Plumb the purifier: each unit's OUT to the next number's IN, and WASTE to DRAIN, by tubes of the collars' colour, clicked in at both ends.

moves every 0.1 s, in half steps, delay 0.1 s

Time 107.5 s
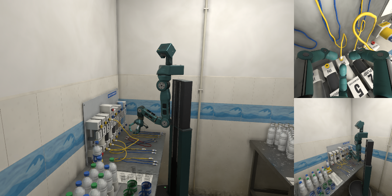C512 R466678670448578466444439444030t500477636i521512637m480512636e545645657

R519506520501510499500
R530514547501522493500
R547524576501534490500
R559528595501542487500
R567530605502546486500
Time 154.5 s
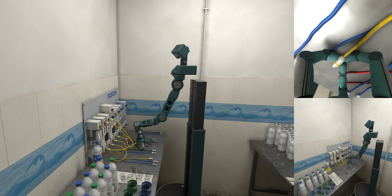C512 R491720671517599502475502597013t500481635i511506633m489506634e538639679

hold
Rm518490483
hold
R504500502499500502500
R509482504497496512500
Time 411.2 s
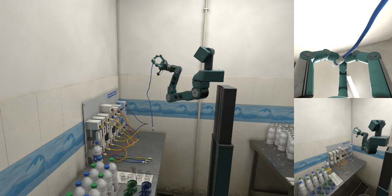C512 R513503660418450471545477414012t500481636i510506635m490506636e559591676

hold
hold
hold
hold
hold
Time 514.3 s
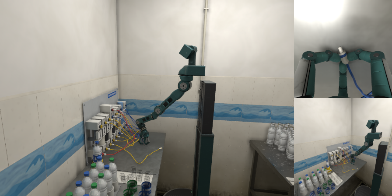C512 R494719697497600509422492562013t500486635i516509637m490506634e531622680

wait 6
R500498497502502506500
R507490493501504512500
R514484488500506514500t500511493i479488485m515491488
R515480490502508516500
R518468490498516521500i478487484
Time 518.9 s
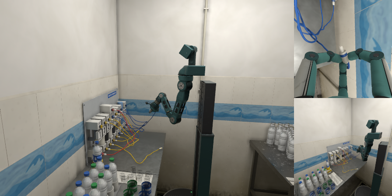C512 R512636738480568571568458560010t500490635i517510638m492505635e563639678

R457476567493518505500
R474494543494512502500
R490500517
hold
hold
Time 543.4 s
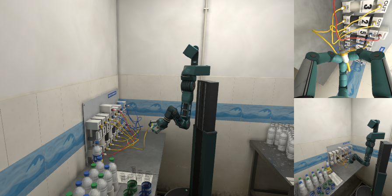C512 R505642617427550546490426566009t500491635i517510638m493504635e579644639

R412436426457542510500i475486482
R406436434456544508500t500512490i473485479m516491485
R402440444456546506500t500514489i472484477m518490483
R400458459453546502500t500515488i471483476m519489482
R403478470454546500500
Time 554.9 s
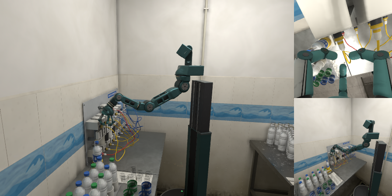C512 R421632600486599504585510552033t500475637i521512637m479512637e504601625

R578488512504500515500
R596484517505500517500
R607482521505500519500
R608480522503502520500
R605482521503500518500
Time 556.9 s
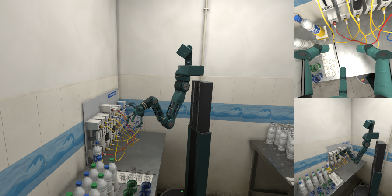C512 R470633599452587508570533563087t500448653i545526652m456526652e547638629

R488582410507476504500t500488500i510506500m490506500
R488584412506474507500
R491584413506474507500
R493584415506474507500
R493584415506476507500
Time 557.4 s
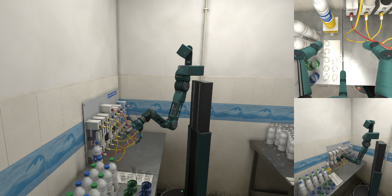C512 R467654577447585504554530579109t500436653i554531652m446531652e552640627

R495584414505476509500
R498582416505476509500
R500566432504478507500
R499546452501484504500
R499524475499492502500
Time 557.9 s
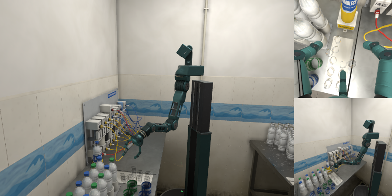C512 R466673559442582498537528589110t500436653i554531652m446531652e552638623

hold
hold
R500500500500500500500
R500500500
Rt500513500i491495500m492505500
Rt500525500i483490500m490506499
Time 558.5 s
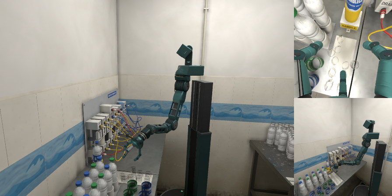C512 R466673558442581497535529589108t500439653i553530652m444532653e552638622

Rt500516504i491495504m482511495
Rt500525497i482490497m482511493
Rt500532488i482490496m482510492
Rt500532487i482490496m485509492
Rt500527485i483490494m489507494
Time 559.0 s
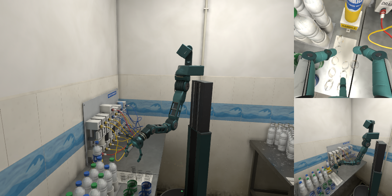C512 R466673558442581497536529589077t500485645i527516650m419547644e552638622

Rt500520488i484491493m492505496
Rt500518489i484491492m494503498
Rt500516490i485491490m494503497
Rt500515490i486492490m494503497
Rt500514488i486492489m494503496
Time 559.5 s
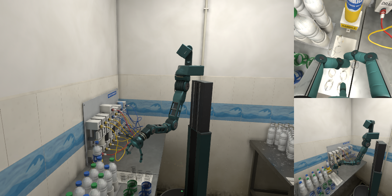C512 R466673558442581497536529589068t500515627i505503639m407554639e552638622

Rt500513485i487493488m494503496
Rt500510483i488493487m495503496
Ri489494487
Ri489494486e498506499
R500498500i490494486e498514499
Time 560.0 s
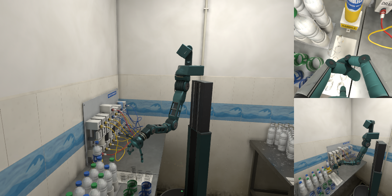C512 R466674558442581497536529589086t500529605i492495627m400557634e552639622

Ri491495485e497520497
Ri491495485e497522497
Ri491495485e496524495
Ri491495485e495530495
Ri492495485e494534493
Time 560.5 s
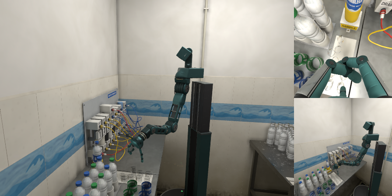C512 R466673558442581497536529589090t500530603i488493621m400558634e551645622

Re494536491
Rt500499504e492536492
Ri493496486e491536490
Rt500499505i493496486e489536489
Re489536489
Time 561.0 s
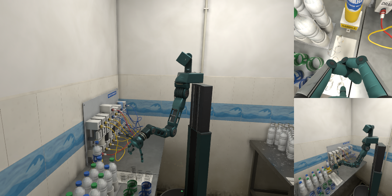C512 R466673558442581497535529589090t500531602i487493620m400558634e549654620

Re489536489
Re488534487
Re488534487
Re486534485
Ri493496486e486534485
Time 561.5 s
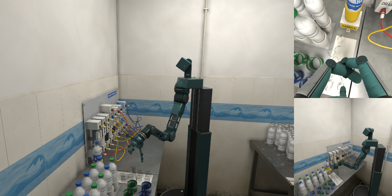C512 R466673558442581497535529589091t500531603i487493619m400558634e547663617

R498500499e486532485
Ri493496486e488526487
Rt500499504e489520489
Rt500499504e492516492
Rt500499505e494514493
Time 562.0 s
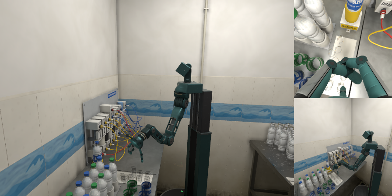C512 R466673558442581497535529589091t500531602i487493620m400558634e543670614

R500502500
Re497506497
hold
hold
hold
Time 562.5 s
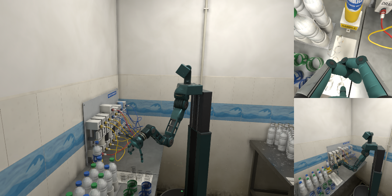C512 R466673558442581497536529589091t500531602i487493620m400558634e543671613

hold
R472506497498504507500
R445510494495508514500
R428514495496510516500
R426514495495510518500t500498504
R428512495495510518500
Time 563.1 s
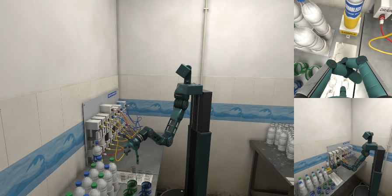C512 R455675557435576498538534586091t500531603i487493620m400558634e540670613

R432514496494510516500
R448516491497506511500
R466522489
R476522488
R476522488t500498505
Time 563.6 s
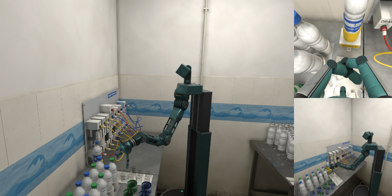C512 R441679555428569500539540583091t500531601i487493620m400558633e536667611

R476522490
R476522490t500499505
R486514494
R495506497
hold
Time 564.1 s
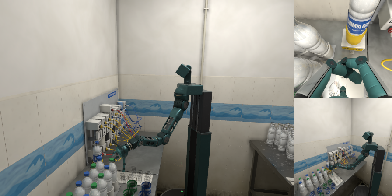C512 R436684553428569500539540583091t500531602i487492619m400558633e533664610

hold
R498506499t500498505
R494512500t500498504
R491514498
R491514498t500498505
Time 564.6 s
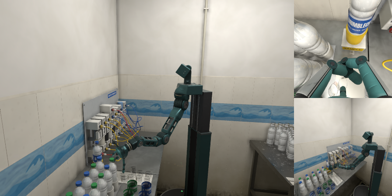C512 R435685553428569500539540583091t500531601i487492620m400558633e533664610

R494518500t500499506
R498522501
R500524500
R500526500
R500524500
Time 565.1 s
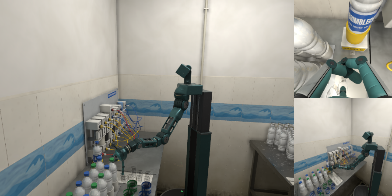C512 R434691553428569500539540583091t500531602i487492619m400558633e533664610

R501524502t500498505
R502518506
R503514512
R505506517
R506502521
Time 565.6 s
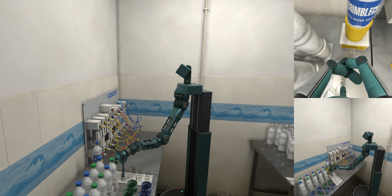C512 R435695554428569500539540583091t500531601i487492619m400558633e534666612

R504498524
R504500524
R505502526
R504500524i494496487
R504500524
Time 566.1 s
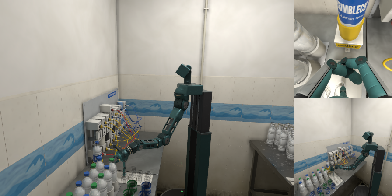C512 R436695561428569500539540583091t500531601i487492619m400558633e536669616

R504500522t500498505
R504502514t500498505
R501500504t500498506
hold
hold
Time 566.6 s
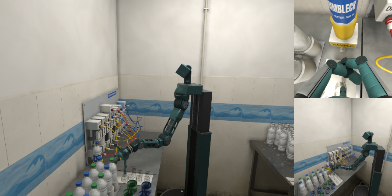C512 R437695564428569500539540583091t500531601i487492619m400558633e538671618

R499496496504500505500
R500492494505502511500
R499492490508502512500
R499494490507500511500t500498505
R490494492504500507500
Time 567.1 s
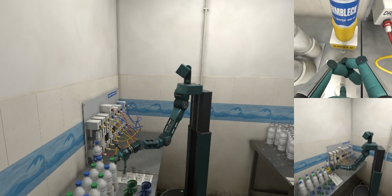C512 R437694563423564504537539584091t500531600i487492619m400558633e538671617

R482498496
R475500501t500498506
R475500501
R477500500
R477500498
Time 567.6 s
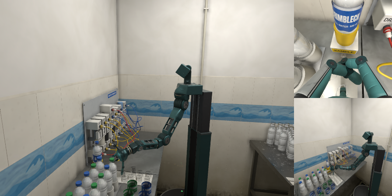C512 R432693562422562504536539585092t500531601i486492619m400558633e535668615

R477502500
R479498499
R491498498t500498506
R505494496t500498505
R514492498t500498506
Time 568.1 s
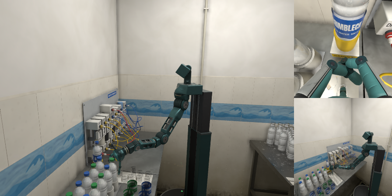C512 R427693562422563504536539585091t500531600i487492619m400558633e532666614

R514492498
R508486498
R504482499
R502478499
R500478500
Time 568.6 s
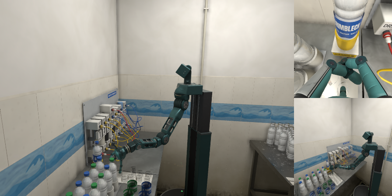C512 R430689562422563504536539585092t500531601i486492618m400558633e533667614

R500478500
R500476500t500498506
R500476500t500498505
R499478498t500498506
R499486498
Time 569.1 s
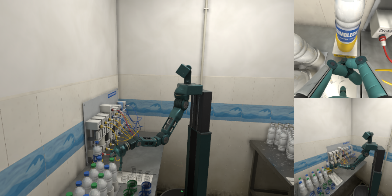C512 R430684562422563504536539585091t500531600i486492619m400558633e533666614

hold
Rt500498506
hold
R502500501500498500500
R519498509500494500500
R536498517500492500500t500498505
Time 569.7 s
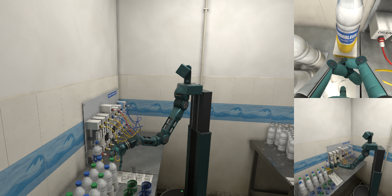C512 R430682562422563503535539585091t500531600i487492619m400558633e534667615

R548500522500490500500
R548498522500490500500
R546498523500490500500t500498506
R545498521500490500500t500498507
R545500521502490499500
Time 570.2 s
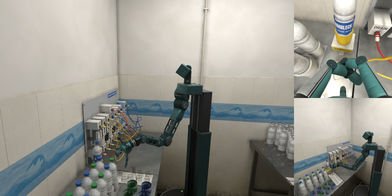C512 R442682567422562496527539588092t500531600i486492618m400558633e543675623

R545500521502490499500
R546498523500490500500
R545498521500490500500
R528500513t500498505
hold
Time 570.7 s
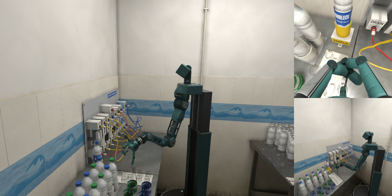C512 R454681572422562490519539590092t500531600i487492619m400558633e551680629

hold
Rt500498506
hold
Rt500498506
R499502498t500498506
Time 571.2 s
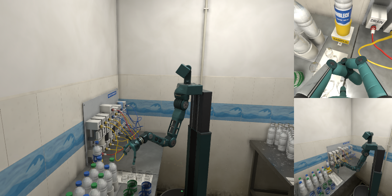C512 R454681572423562490519539590092t500531601i486492618m400558633e551680629

R499510496
R499516496
R499518496
R501518496t500498505
R501522496
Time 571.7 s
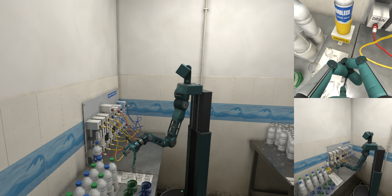C512 R454685571423562490519539590092t500531600i486492619m400558633e552680629

R499522498t500498506
R498522501
R498522501t500498507
R500524500
R495520497
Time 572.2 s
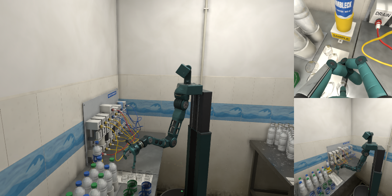C512 R454691571423562490519539590092t500532601i486492618m400558633e553681630

R487516491
R480510489
R478506489t500498506
R481502491t500498505
R483500490
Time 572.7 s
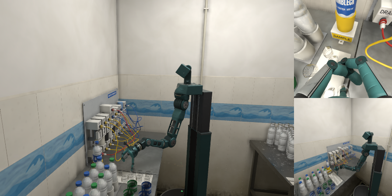C512 R450693569423563490519539590092t500532600i486492619m400558633e550679628

R483498490500498500500t500498506
R483500490t500498507
R479500491
R476500496
R475500499
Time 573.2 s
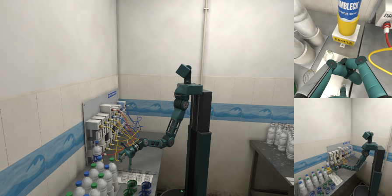C512 R444693567423563489519539590092t500532601i486492618m400558633e546677626

R475498499
R481500499t500498506
R490500501
hold
hold
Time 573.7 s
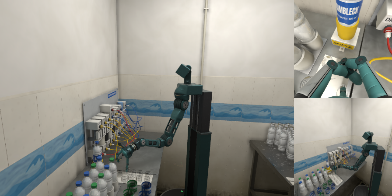C512 R441693567423563489519539590092t500532600i486492618m400558633e543676625

Rt500498506
R496500499
R485500500
R476500502
R472502505
R472500505t500498506
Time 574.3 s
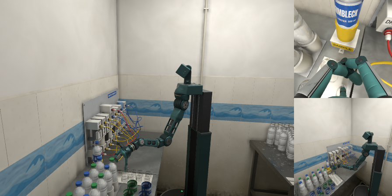C512 R437693568423563489519539590092t500532600i486492619m400558633e540674624

R474500505t500498505
R476500502t500498506
R474500503
R486498502t500498507
R506490500
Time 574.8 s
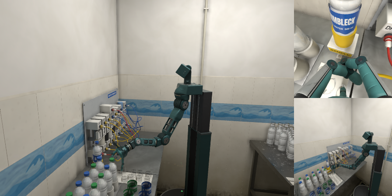C512 R431693569423563489519539590092t500532601i486492618m400558633e535672624

R518484497
R514476498
R504472499
R500472500
R500472500t500497505
